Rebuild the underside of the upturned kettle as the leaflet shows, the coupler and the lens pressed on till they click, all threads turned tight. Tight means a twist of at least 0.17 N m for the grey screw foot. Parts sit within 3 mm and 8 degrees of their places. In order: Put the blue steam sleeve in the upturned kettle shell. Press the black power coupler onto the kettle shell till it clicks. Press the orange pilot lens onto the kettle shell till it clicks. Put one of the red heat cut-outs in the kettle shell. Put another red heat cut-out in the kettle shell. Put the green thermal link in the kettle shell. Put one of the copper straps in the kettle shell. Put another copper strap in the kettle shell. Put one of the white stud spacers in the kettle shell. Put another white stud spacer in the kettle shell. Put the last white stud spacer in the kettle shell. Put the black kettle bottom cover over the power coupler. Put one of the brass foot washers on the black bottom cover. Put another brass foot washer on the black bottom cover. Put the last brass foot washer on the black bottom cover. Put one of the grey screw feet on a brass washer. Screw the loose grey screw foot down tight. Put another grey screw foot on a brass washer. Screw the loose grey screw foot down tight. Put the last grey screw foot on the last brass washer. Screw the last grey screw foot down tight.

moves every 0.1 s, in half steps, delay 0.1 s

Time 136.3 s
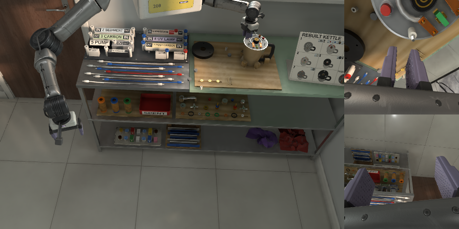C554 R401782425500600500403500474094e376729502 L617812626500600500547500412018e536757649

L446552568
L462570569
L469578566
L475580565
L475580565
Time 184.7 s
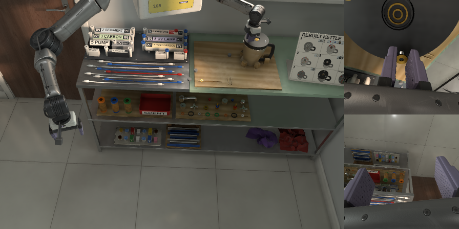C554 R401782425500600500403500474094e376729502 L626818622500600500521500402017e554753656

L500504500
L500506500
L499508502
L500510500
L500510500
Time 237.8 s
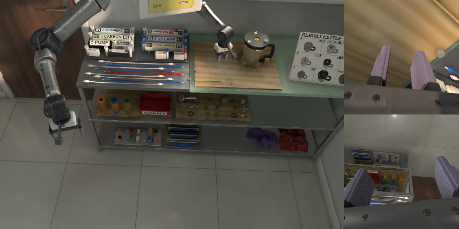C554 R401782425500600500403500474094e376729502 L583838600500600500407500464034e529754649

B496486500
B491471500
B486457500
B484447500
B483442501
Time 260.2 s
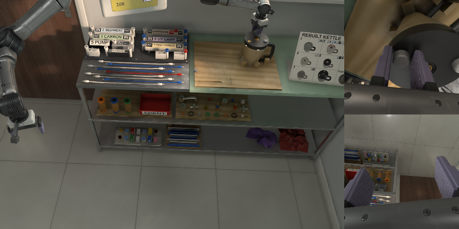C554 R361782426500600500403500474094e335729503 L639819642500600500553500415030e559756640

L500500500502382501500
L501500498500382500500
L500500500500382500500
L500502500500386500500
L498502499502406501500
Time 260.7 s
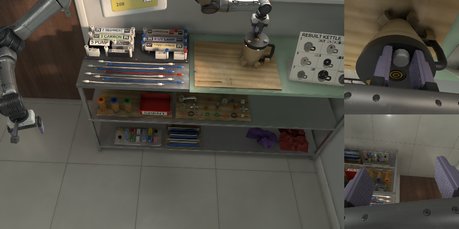C554 R361782426500600500403500474094e335729503 L640819642500600500600500505030e559763631

L498500499502430501490
L500498500501462498500
L502500501501486498500
hold
hold
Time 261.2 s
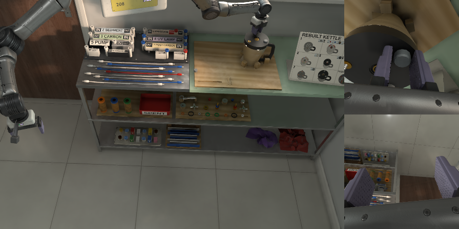C554 R361782426500600500403500474094e335729503 L639819642500600500584500555026e560767625

hold
hold
hold
L500500500500548500500
L500500500500594500500
L500500500499616502500
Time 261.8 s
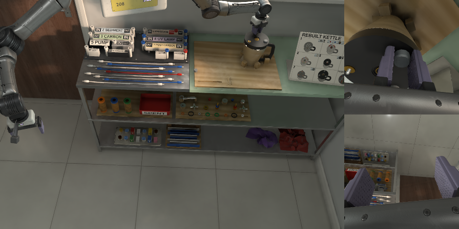C554 R361782426500600500403500474094e335729503 L639819642500600500594500535024e559766626

L500500500499618502500
L498500499500620500500
L498500499500620500500
L498500499500618500500
L500500500499618502500
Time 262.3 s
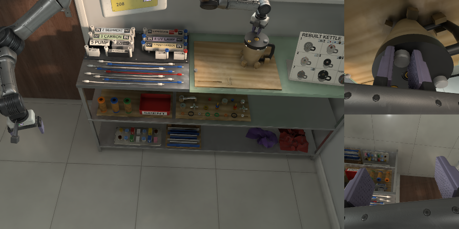C554 R361782426500600500403500474094e335729503 L639820642500600500570500428024e559758638

L500500500499618502500
L500500500500620500500
L500500500500620500500
L500500500500620500500
L500500500500618500500
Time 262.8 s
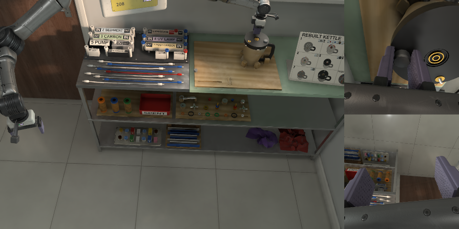C554 R361782426500600500403500474094e335729503 L639820643500600500482500402024e560752644

L501500498500618500500
L501500498500618500500
L501500498500618500500
L501500498500620500500
L501500498500620500500
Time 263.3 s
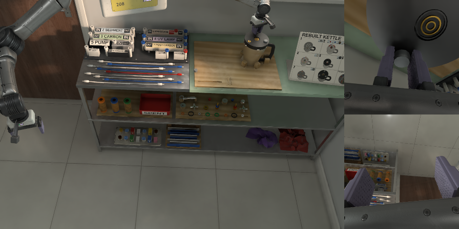C554 R361782426500600500403500474094e335729503 L639820643500600500406500467024e563745649

L501500498500620500500
L501500498500620500500
L501500498500618500500
L499500497500618500500
L499500497500618500500
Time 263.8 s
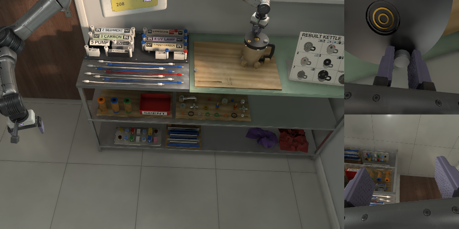C554 R361782426500600500403500474094e335729503 L640820643500600500425500566024e566739651

L499500497500616500500
L500500500499596502500
L500500500499570502510
L500500500500540500506
hold
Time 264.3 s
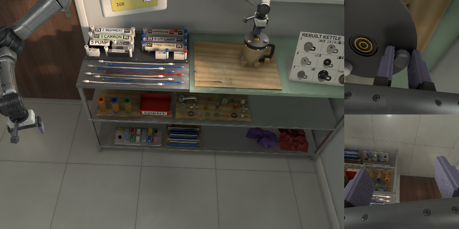C554 R361782426500600500403500474094e335729503 L640820642500600500498500600024e569734652

hold
L500500500500492500500
L500500500500452500500
L500500500500410500500
L499500502500388500500
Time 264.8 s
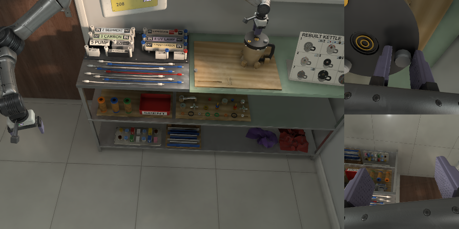C554 R361782426500600500403500474094e335729503 L640820642500600500480500598030e568735652

L497500501500384500500
L500500500500382500500
L500500500500382500500
L500500500500382500500
L498500499500384500500
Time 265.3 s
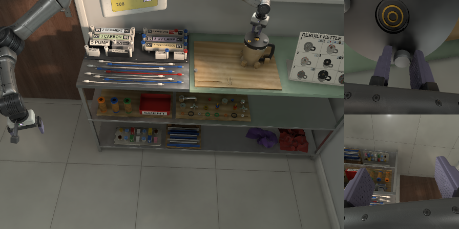C554 R361782426500600500403500474094e335729503 L639820642500600500405500532030e566739651

L501502498500384500500e487530487
L500502500500384500500
L500500500500382500500
L500500500502382501500
L500500500502382501500
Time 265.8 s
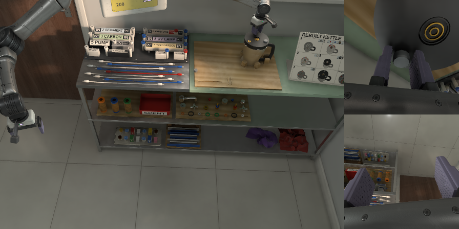C554 R361782426500600500403500474094e335729503 L639820642500600500424500434030e563746648

L500500500500384500500
L498500499500384500500
L498502499500382500500
L501500498501382498500
L500500500500384500500
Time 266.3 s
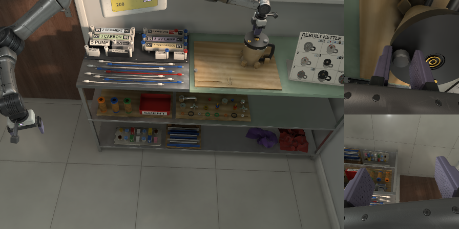C554 R361782426500600500403500474094e335729503 L639820642500600500519500402030e560753644

L500500500500384500500
L500500500502382501500
L500500500502382501500
L500500500500384500500
L500500500500384500500
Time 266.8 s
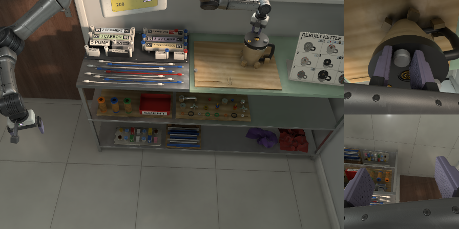C554 R361782426500600500403500474094e335729503 L639820642500600500594500467030e559760636

L500502500500386500500
L500502500502406501500
L500500500502430501490
L500500500501462498500
L500500500501486498500
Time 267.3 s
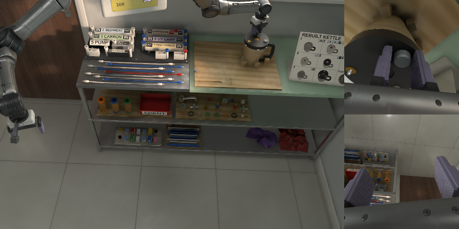C554 R361782426500600500403500474094e335729503 L639820642499600500589501547029e560765627

L500500500
hold
hold
L501500498500550500500
L501500498500600500500
L500500500500626500500
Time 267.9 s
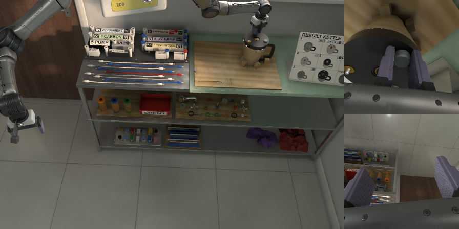C554 R361782426500600500403500474094e335729503 L639820642500600500592500538023e559765628

L498500499500626500500
L498500499499626502500
L498500499499626502500
L498500499500626500500
L498500499500626500500
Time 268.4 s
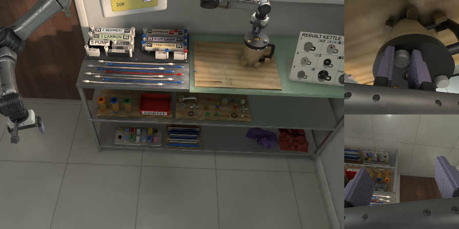C554 R361782426500600500403500474094e335729503 L639820642500600500575500433023e559758638

L500500500499626502500
L500500500499626502500
L500500500500626500500
L500500500500626500500
L501500498500626500500
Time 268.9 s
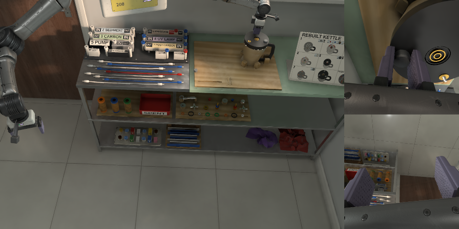C554 R361782426500600500403500474094e335729503 L639820643500600500462500408023e562749647

L501500498500626500500
L501500498500626500500
L501500498500626500500
L501500498500626500500
L499500497500626500500
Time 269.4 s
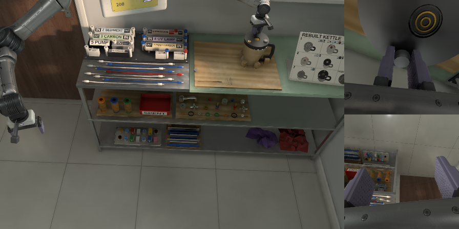C554 R361782426500600500403500474094e335729503 L639820643500600500401500483023e564743650

L499500497500626500500
L500500500500626500500
L500500500500626500500
L500500500500624500500
L499500497500606500500
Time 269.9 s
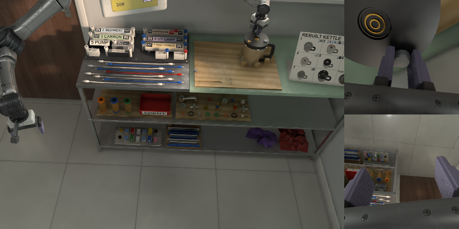C554 R361782426500600500403500474094e335729503 L639820643500600500442500581023e567737652

L499500497499582502510
L498500499499548502507
hold
hold
L502500501500492500500
